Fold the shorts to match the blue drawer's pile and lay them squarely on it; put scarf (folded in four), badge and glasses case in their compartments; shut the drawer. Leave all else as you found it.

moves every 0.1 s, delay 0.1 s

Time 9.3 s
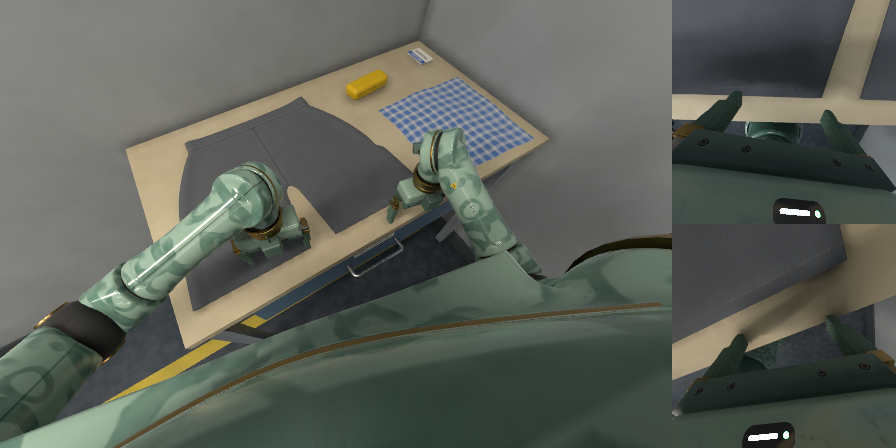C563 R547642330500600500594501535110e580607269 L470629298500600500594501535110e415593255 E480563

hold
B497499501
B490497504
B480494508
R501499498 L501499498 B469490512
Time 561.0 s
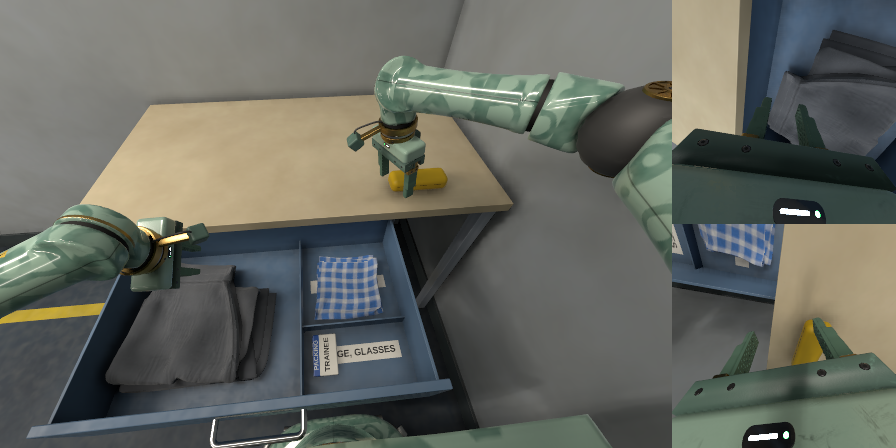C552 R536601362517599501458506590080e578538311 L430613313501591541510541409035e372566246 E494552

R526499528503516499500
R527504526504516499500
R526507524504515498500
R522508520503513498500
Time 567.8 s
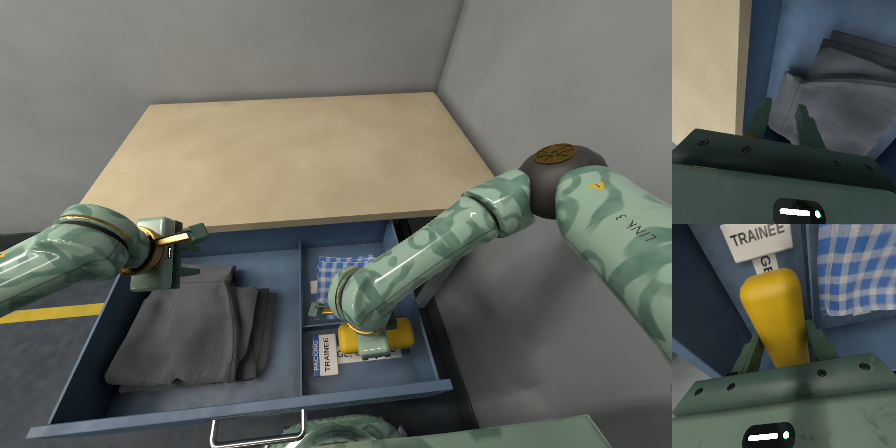C552 R520641284520598502489500599056e569557310 L430613313501591541510541409035e372566246 E494552

hold
hold
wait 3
R500501500
R501503500
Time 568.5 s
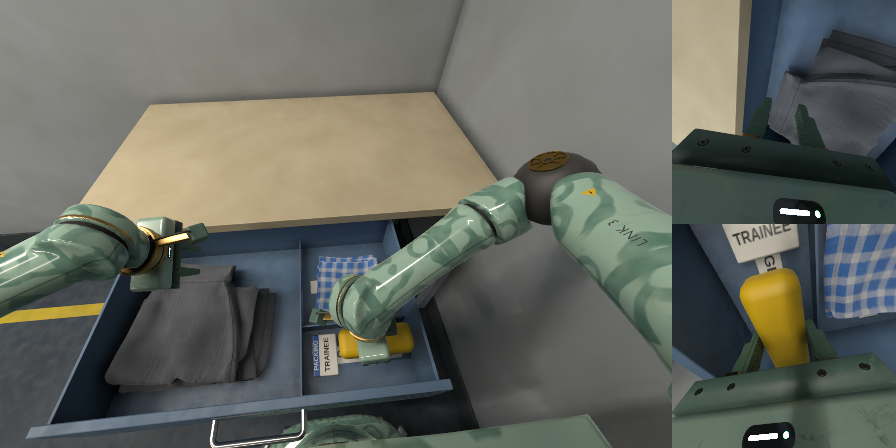C552 R520641284520598502489500599056e569558310 L430613313501591541510541409035e372566246 E494552

R501505499
R501505499501501500500
R501505500
R501505500
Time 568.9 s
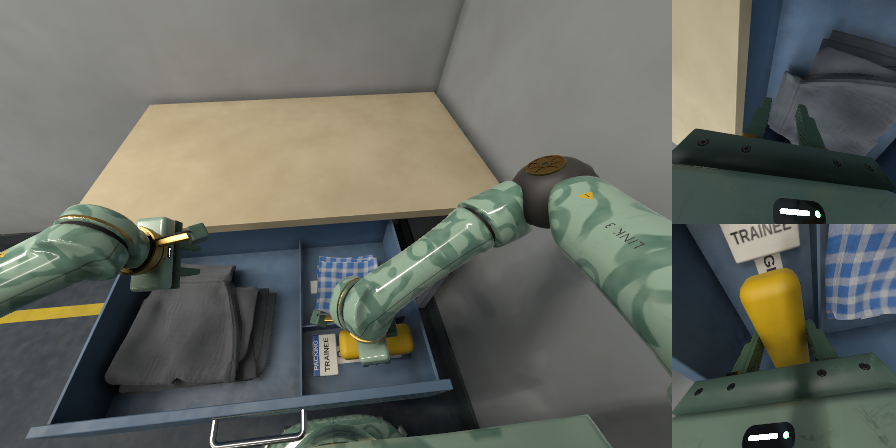C552 R520644283520598502490500599056e569559309 L430613313501591541510541409035e372566246 E494552

R501505500
R501505500
R501505499
R501505499
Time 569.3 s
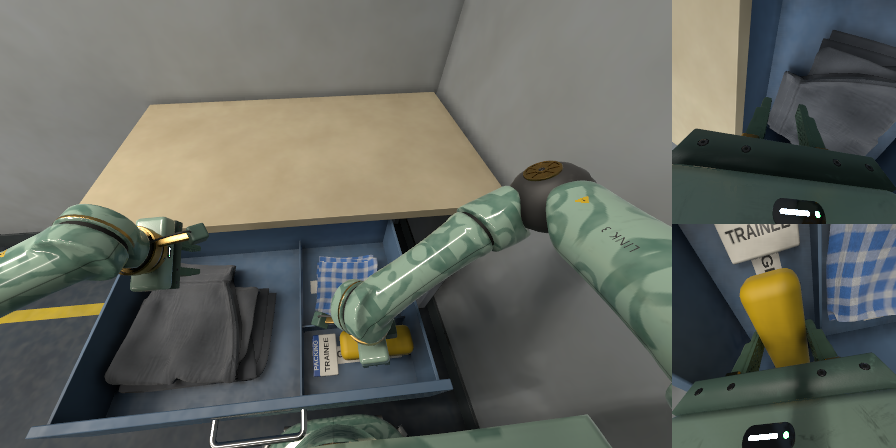C552 R520646284520598502490500599056e569561308 L430613313501591541510541409035e372566246 E494552

R500505500
R500505500
R501505500
R501505499
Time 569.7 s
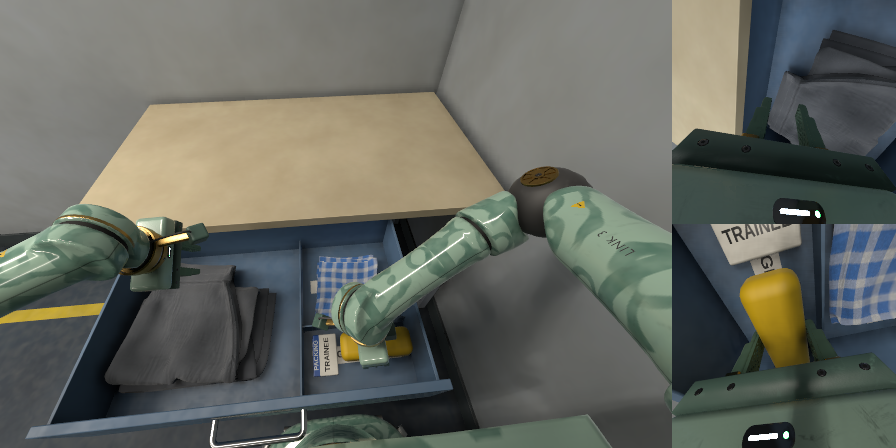C552 R521649284520598502490500600056e570563308 L430613313501591541510541409035e372566246 E494552

R501505499
R500505499
R500505500
R500505500
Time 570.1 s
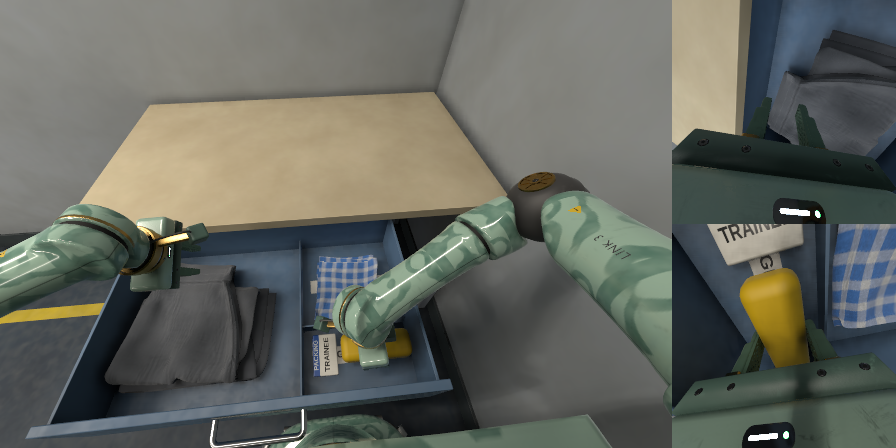C552 R521651283520598502490500600056e569565307 L430613313501591541510541409035e372566246 E494552

R500505500
R500505499
R500506499
R500505500
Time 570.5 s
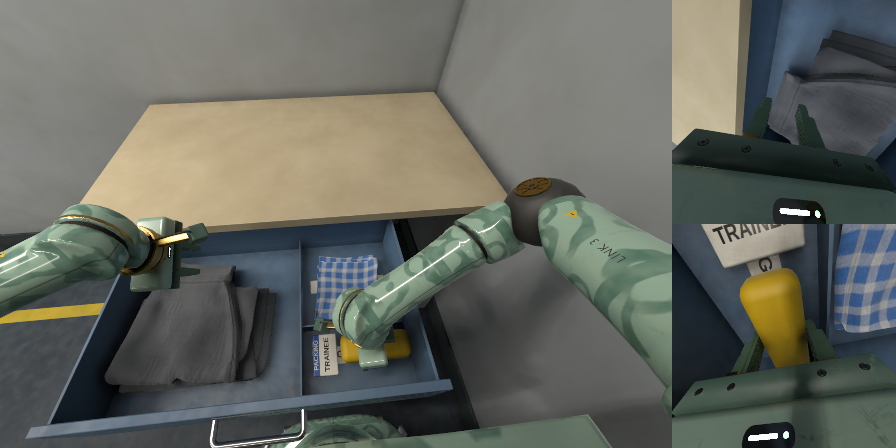C552 R521654283520598502490500600056e569566307 L430613313501591541510541409035e372566246 E494552

R500505501
R500505500
R500505499
R500505499
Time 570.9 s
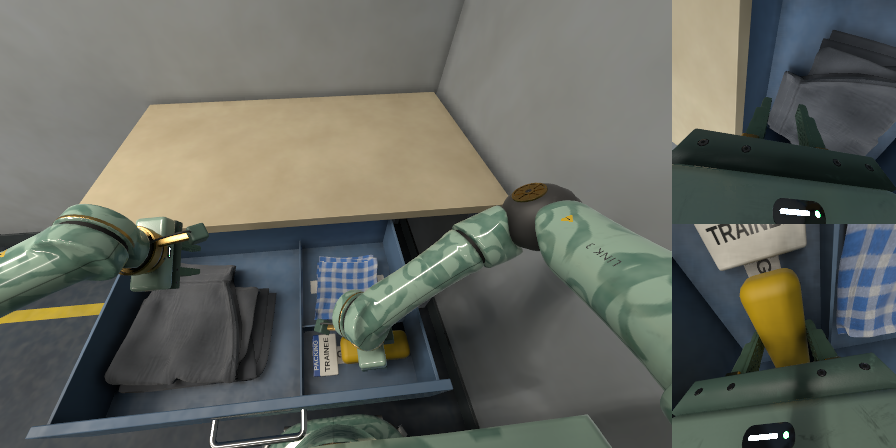C552 R521656284520598502490500599056e569568306 L430613313501591541510541409035e372566246 E494552

R500505500
R500499500
hold
hold
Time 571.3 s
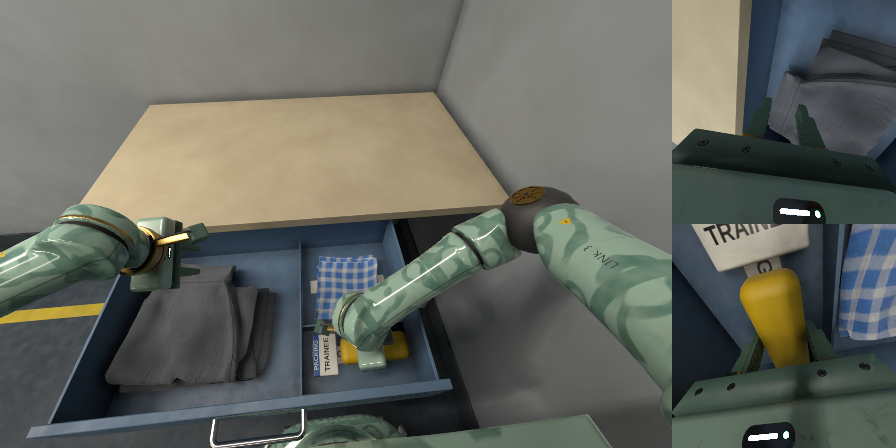C552 R521657284520598502490500599056e569568306 L430613313501591541510541409035e372566246 E494552

hold
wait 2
R500500499500500501510
R500500499500500501509
hold
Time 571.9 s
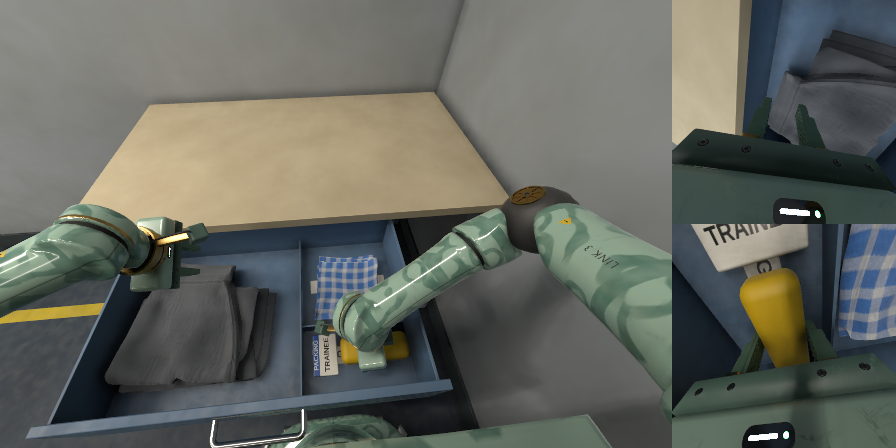C552 R521657283519598502490500599066e570568306 L430613313501591541510541409035e372566246 E494552

R500499499
R500498499
R500497500
R499492500
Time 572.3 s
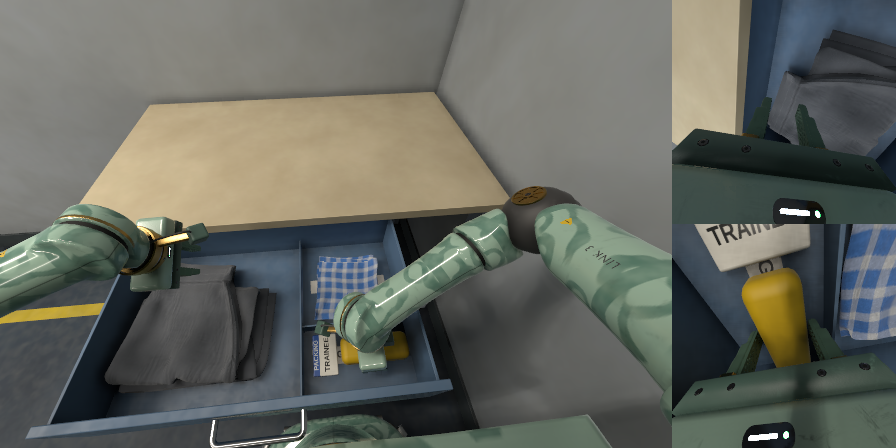C552 R521657283519598502490500599065e570568306 L430613313501591541510541409035e372566246 E494552

R498487500
R497481499
R496475500
R496470500
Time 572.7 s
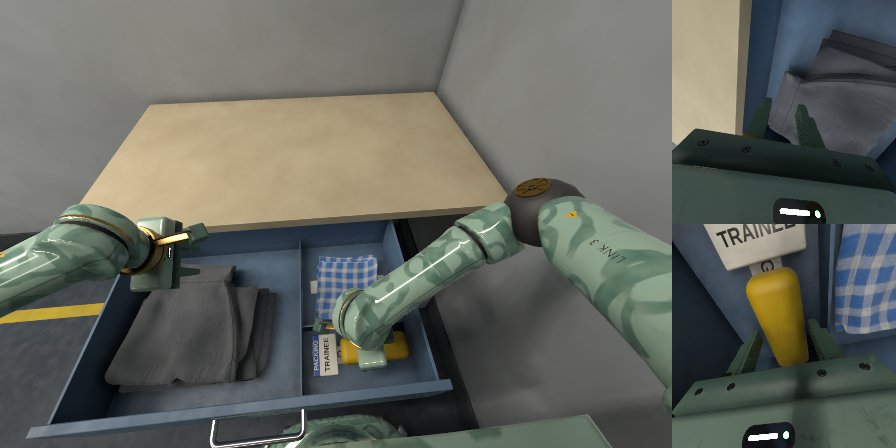C552 R520650283519598502490500600065e569563308 L430613313501591541510541409035e372566246 E494552

R497466502
R499463504
R502461507
R504459511502500501500
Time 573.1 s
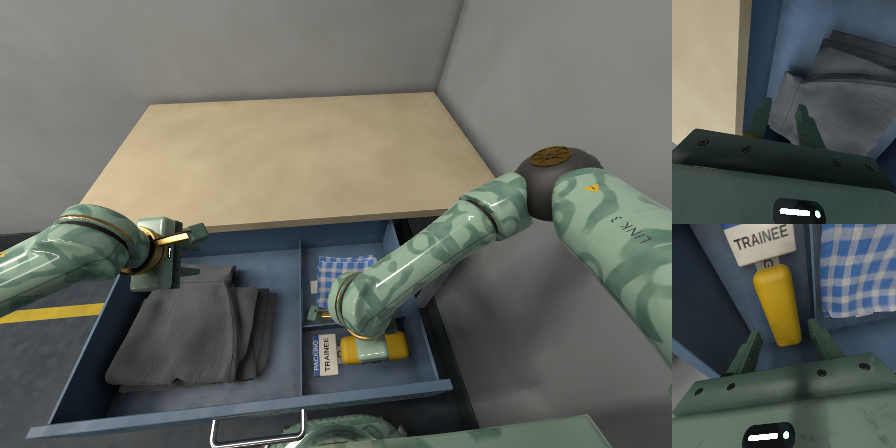C552 R519635285519598502490500599065e570551311 L430613313501591541510541409035e372566246 E494552

R506460513504500503500
R507461515505500504500
R510464516505499504500
R512467518505499504500
